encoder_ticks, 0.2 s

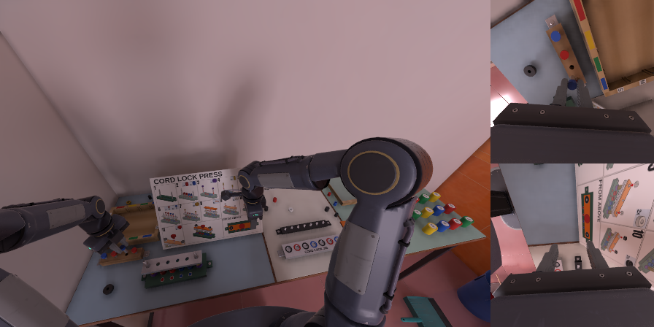R joints -20 28 0 107 -23 55 -55, 419 -104 156, 0 0 -100, 100 0 0, 52. L joints 16 26 -7 102 -22 46 53, 429 372 96, 0 0 -100, 87 -49 0, 17. Torso joints 493. Base. Camera 57 -14 735, 76 -14 -64, -18 -98 0
1817,2368,2047,3262,1785,2671,1425,52,2228,2340,1973,3213,1800,2575,2653,17,493,0,0,2048

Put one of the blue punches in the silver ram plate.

1818,2369,2047,3262,1785,2671,1425,52,2148,2279,1972,3272,1790,2606,2752,0,493,0,0,2048
